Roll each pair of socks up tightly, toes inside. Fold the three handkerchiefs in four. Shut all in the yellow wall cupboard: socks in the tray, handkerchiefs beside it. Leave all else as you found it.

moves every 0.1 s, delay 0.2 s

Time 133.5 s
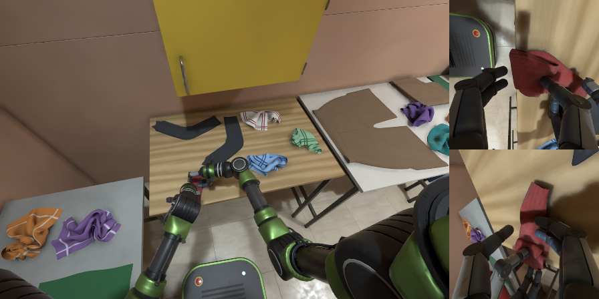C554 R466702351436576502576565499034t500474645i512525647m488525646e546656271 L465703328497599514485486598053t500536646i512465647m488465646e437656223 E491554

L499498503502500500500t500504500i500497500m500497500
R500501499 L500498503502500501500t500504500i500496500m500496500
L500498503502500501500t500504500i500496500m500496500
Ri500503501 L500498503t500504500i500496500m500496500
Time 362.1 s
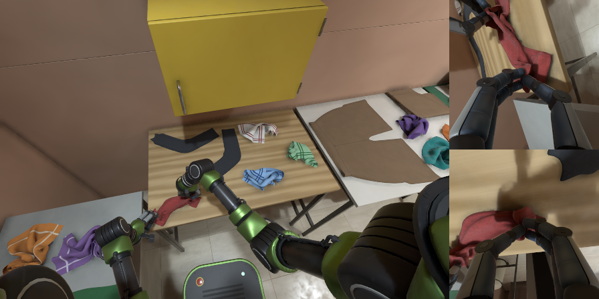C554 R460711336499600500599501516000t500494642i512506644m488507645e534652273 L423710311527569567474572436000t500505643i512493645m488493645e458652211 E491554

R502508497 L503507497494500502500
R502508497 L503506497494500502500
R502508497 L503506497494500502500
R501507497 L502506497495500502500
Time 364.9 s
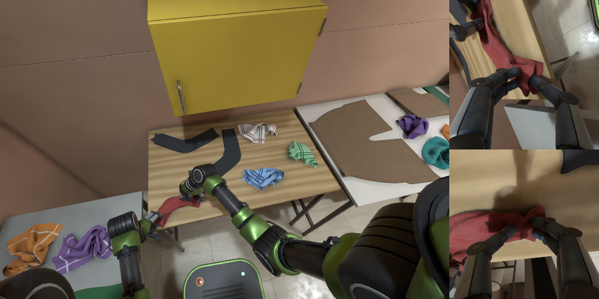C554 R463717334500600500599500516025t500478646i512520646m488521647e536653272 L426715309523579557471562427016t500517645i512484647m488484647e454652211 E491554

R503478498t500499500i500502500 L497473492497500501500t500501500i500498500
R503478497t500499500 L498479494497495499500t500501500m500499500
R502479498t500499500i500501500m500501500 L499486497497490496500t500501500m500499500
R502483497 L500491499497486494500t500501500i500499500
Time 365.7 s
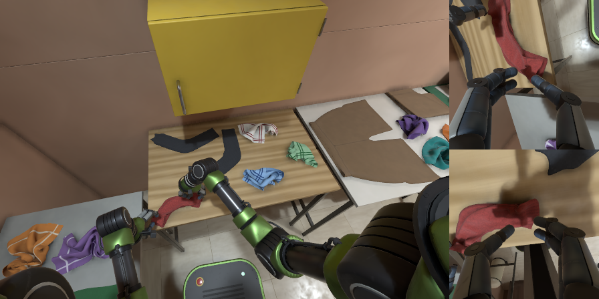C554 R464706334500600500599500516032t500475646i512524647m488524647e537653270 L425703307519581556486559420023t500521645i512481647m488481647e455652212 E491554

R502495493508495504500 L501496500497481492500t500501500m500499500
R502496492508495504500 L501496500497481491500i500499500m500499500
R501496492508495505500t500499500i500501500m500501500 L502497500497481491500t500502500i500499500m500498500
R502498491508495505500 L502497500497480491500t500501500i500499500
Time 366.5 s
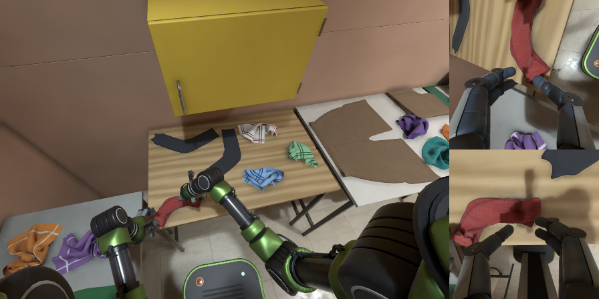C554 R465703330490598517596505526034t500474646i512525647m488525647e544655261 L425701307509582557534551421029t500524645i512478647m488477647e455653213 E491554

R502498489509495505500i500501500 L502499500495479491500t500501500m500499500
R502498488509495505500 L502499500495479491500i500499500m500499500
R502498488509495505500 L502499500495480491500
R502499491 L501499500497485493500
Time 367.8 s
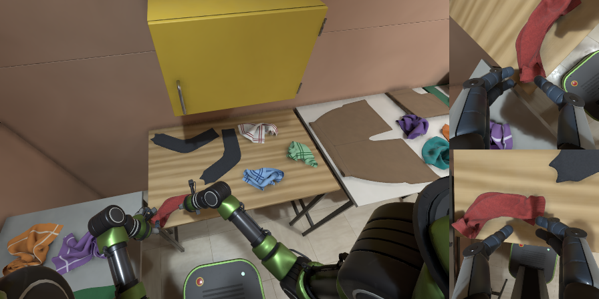C554 R465702324479592533592507538036t500473646i512526647m488526647e553656251 L425701308501586551571535439033t500525646i512476647m488476647e455653215 E491554

R502499487509494505500 L501499501494478491500
R502499487510495505500t500499500i500501500m500501500 L501499501494478491500i500499500m500498500
R502499487510494505500 L501500501495478491500t500501500
R502500487510494505500 L501500500495478490500t500502500i500498500
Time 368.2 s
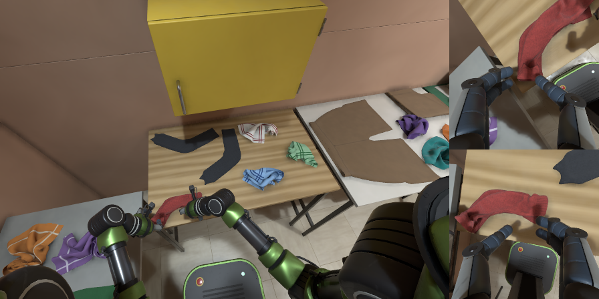C554 R466702321473588540589508544038t500472646i512527647m488527647e558656246 L425701308498589546587524456037t500527646i512474647m488474647e454653216 E491554

R502500487510494505500 L501500500495478491500
R501500488509495505500 L501499500494478491500i500498500m500499500
R501500488509495505500 L500499501494478491500
R501502488509495506500 L500499501495478491500t500501500m500498500
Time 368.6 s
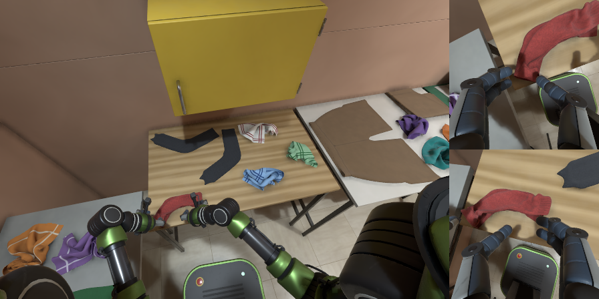C554 R466701317465581547586507551039t500471646i512528647m488528647e564655242 L425701308497592539597512479040t500529646i512472647m488472647e454654216 E491554

R500503488509496506500 L500499502495478491500i500499500
R500504488509496506500 L500499501496478492500t500502500i500499500
R499504488509496506500 L500499501496478493500t500501500
R499505488509496506500 L500500501497478494500t500501500i500499500m500499500
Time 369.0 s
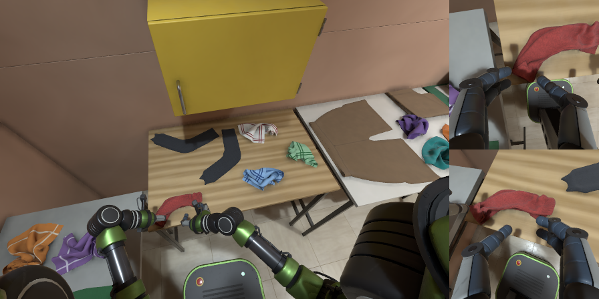C554 R466702313458573553582507556039t500471646i512528647m488528647e569653238 L425701309497595532600502503042t500530646i512471647m488471647e454654217 E491554

R498506489509496506500 L501500501497478494500t500501500i500499500
R499507489509496506500 L501500501497478494500i500498500m500498500
R498507489509496506500 L500500501497479493500t500501500
R498508488509496506500 L500500501497479494500t500501500
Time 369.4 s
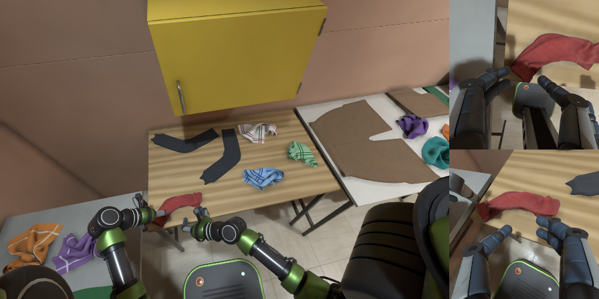C554 R465703310450565558579506561039t500471646i512528647m488528647e573652236 L425701309497596527596495528044t500531646i512470647m488470647e455653216 E491554

R497508488509496506500 L499501501497479494500
R497509488508496506500 L500501501497479494500t500501500i500499500
R496509489508497505500 L500501501497480494500t500501500
R496509489508497505500 L500501501497481494500t500501500i500499500m500499500
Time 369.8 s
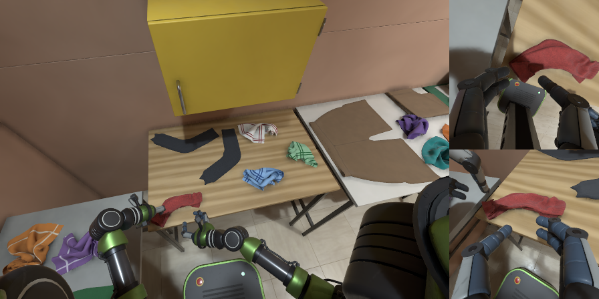C554 R464706306444555562576505565039t500471646i512528647m488528647e576651235 L425701310498597523585489551046t500532646i512469647m488469647e456653214 E491554

R496509490508497505500 L500500501497481495500t500501500
R497509490508496505500 L500500501497481495500t500501500i500499500m500498500
R496509490507496505500 L500500501497482495500t500501500
R496509490507497505500 L499501501497482495500t500501500i500498500
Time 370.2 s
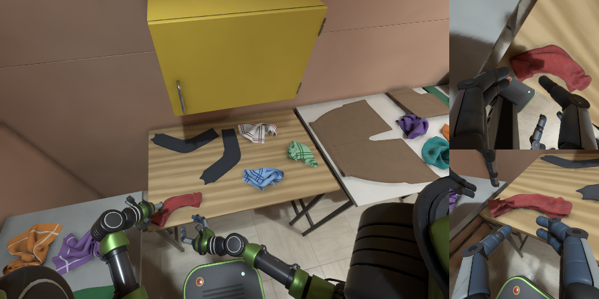C554 R463708303438546564573504568039t500471646i512528647m488528647e578651237 L425702310501598519571486569048t500533646i512468647m488468647e456653213 E491554

R496509491507497505500 L499501501497483495500t500501500i500499500
R497510491507497504500 L500501501497484495500t500501500i500499500
R497509491507497504500 L500501501498484496500t500501500
R497508491506497504500 L500500501498486496500
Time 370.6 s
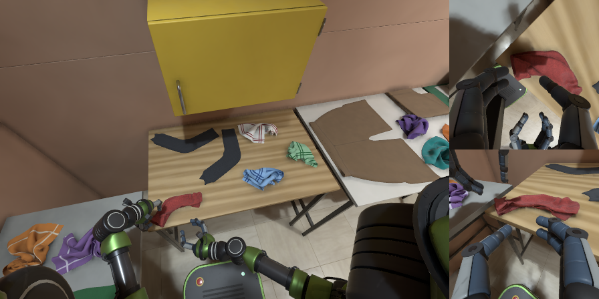C554 R461711300434537565571502571039t500471646i512528647m488528647e577652238 L425702311503599515554485583050t500534646i512467647m488467647e456652212 E491554

R498505494 L500500500499490498500
R499503497
hold
hold
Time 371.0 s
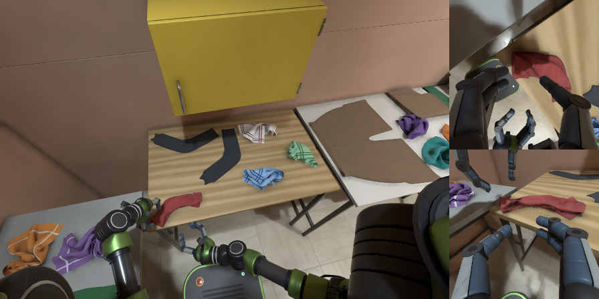C554 R460714297430529565568500573039t500471646i512528647m488528647e576652240 L425702311505599513539486591051t500535646i512467647m488467647e456652211 E491554

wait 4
R499500500
hold
hold
hold
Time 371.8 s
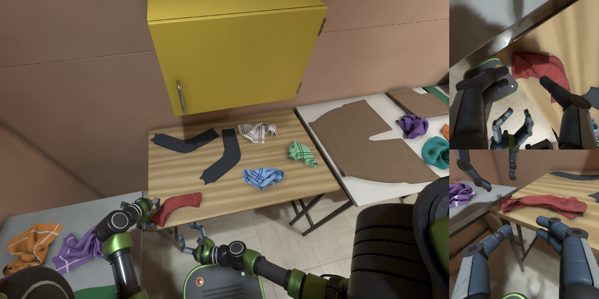C554 R460714297430529565568500573039t500471646i512528647m488528647e576652240 L425702311505599514538486591051t500535646i512467647m488467647e456652211 E491554

L500506500499501500500
L501511500498501500500t500503500i500497500m500497500
L501516500498502501500
L501518500498502501500
L501518500498502501500
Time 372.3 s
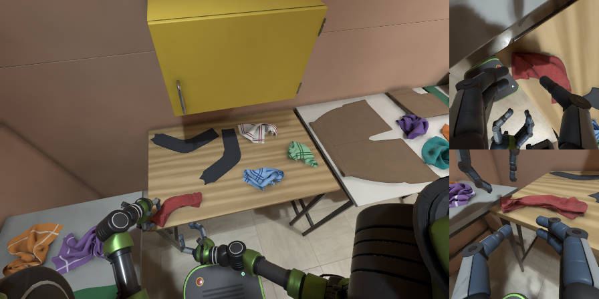C554 R460714297430529565568500573039t500471646i512528647m488528647e576652241 L425704311505599513538486591052t500535646i512466647m488466647e456652211 E491554

L501517500498502501500
L501515500498501501500
L501512499
L501511499
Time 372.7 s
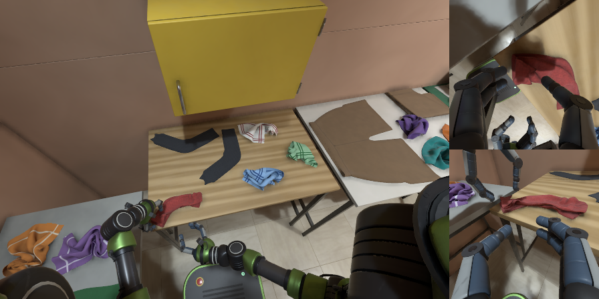C554 R460714297430529565568500573039t500471646i512528647m488528647e576652240 L425710311504599510540489591056t500537645i512464647m488464647e455653212 E491554

L500510499
L500510500
L500509500
L501509500499500500500
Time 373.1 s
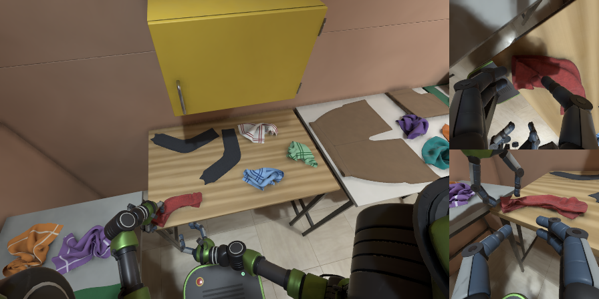C554 R460714297430529565568500573039t500471646i512528647m488528647e576652240 L425714311504600509541490591056t500537645i512464647m488464647e454653213 E491554

L501509500t500499500i500501500m500501500
Lt500496499i500503499m500504499
L500503501t500499500i500501500m500501500
L501500501501500500500
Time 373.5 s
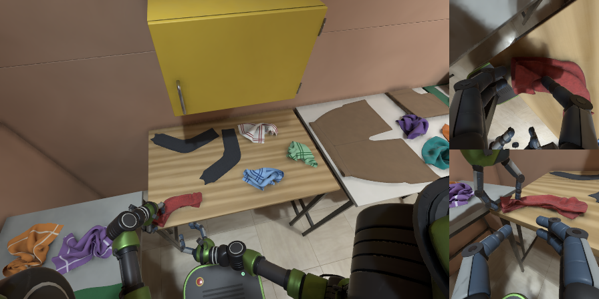C554 R460714297430529565568500573039t500471646i512528647m488528647e576652240 L426717311504600508541491591056t500537645i512464647m488464647e454653213 E491554

L501500501t500498500i500502500m500502500
L501500501t500496500
L501500501501500500500t500493499i500505499m500506499
L501500502t500491498i500507499m500507499
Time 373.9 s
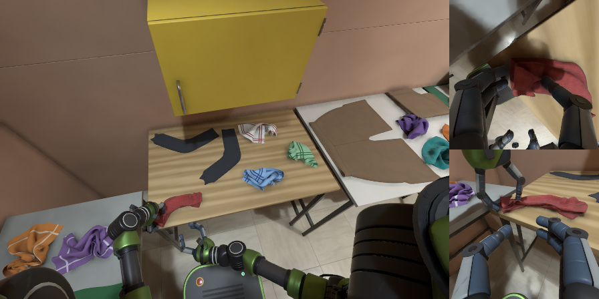C554 R460714297430529565568500573039t500471646i512528647m488528647e576652240 L426718311504600508541491591053t500536645i512465647m488466647e453653213 E491554

Lt500494499i500505499m500505499
L501499501498500501500t500494499i500506499m500506499
L501497502495500502500t500504502i500499501m500498501
L501497502492500504500
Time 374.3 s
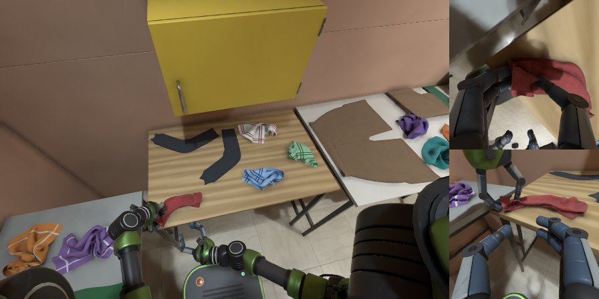C554 R460714297430529565568500573039t500471646i512528647m488528647e576652240 L426718312504600509541490591038t500527644i512472646m488472646e453653214 E491554

L501497502491500504500t500503501i500499501m500498501
L501497502490500504500
L501497502491500504500
L501497502491500504500
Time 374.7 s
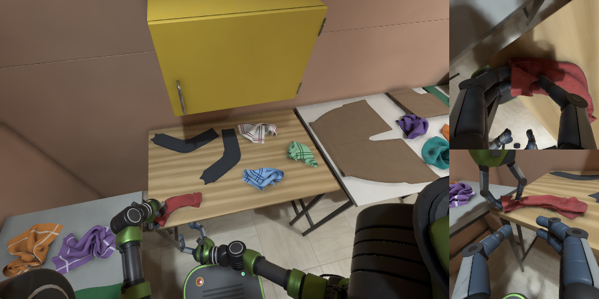C554 R460714297430529565568500573039t500471646i512528647m488528647e576652241 L426718313500600502541498591041t500530646i512471646m488471647e451654216 E491554

L501497501491500504500
L501497501493500503500
hold
hold
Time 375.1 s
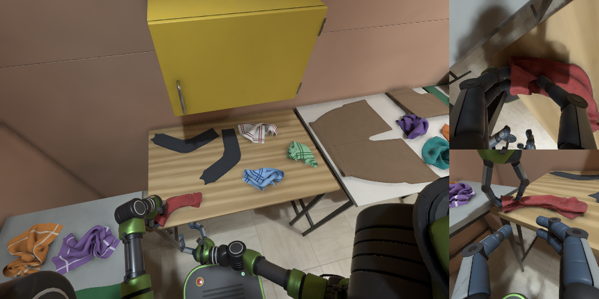C554 R460714297430529565568500573039t500471646i512528647m488528647e576652240 L426717313496600491541509591040t500529645i512472646m488472647e448655220 E491554

hold
hold
L500500499501500500500t500502500i500498500m500499500
L500502498501499500500
L499503497502498500500t500503500i500497500m500497500
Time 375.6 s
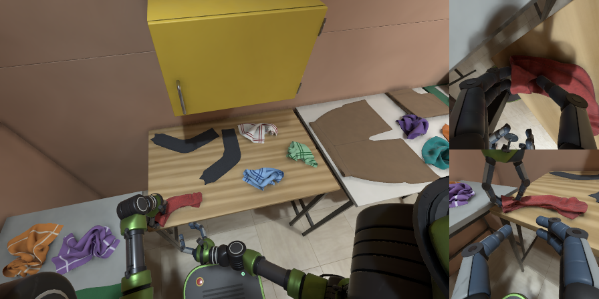C554 R460714297430529565568500573039t500471646i512528647m488528647e576652240 L427716313495599488541513590040t500529645i512472646m488472647e447655221 E491554

L499504497
L499504497502498499500t500503500i500497500m500496500
L500504496502498499500t500504500
L500504496501498499500i500498500
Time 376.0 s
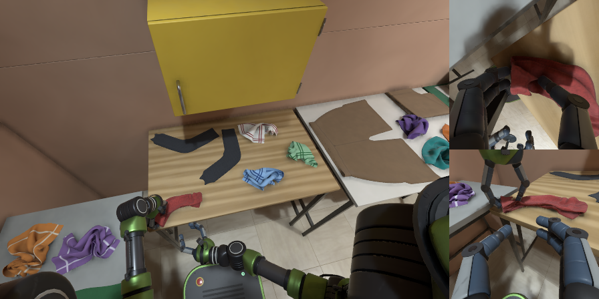C554 R460714297430529565568500573039t500471646i512528647m488528647e576652240 L426717313495599489539512591045t500531645i512469646m488469647e448655220 E491554

L500503497t500504501
L500502498
L500501499t500503501
L500501498499499501500t500503501
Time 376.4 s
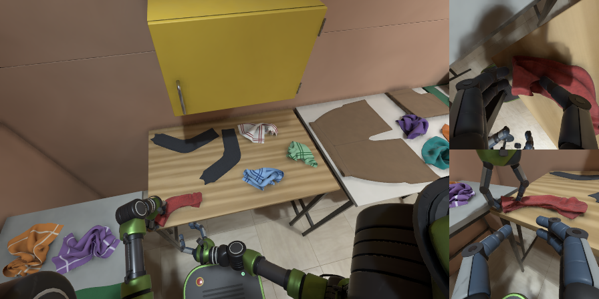C554 R460714297430529565568500573039t500471646i512528647m488528647e576652241 L426718312496600491538509592049t500533645i512467646m488467647e448655219 E491554

L501501496499498501500t500503501
L501502493
L501502492499497500500
L502501491499497500500
L502501490499497500500
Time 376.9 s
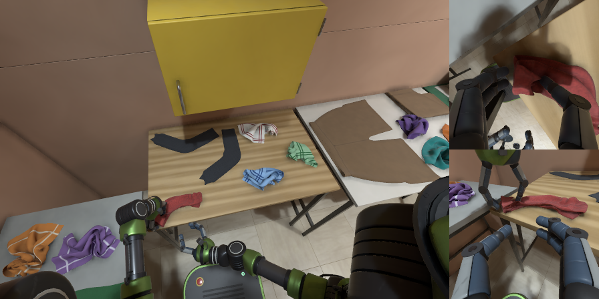C554 R460714297430529565568500573039t500471646i512528647m488528647e576652241 L426717311496600491536510593051t500535646i512467646m488467647e448654218 E491554

L502501490499497500500t500499500
L501502490499497500500
L501501491499497500500t500498500
L501501491499497500500t500498500
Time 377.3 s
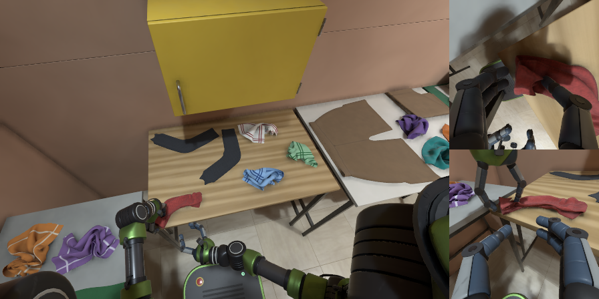C554 R460714297430529565568500573039t500471646i512528647m488528647e576652240 L427717309496600491533510594053t500537646i512467646m488467647e449654215 E491554

L502501491499497500500t500497500
L502501491500497500500
L502501491500497500500
L501501490500497501500
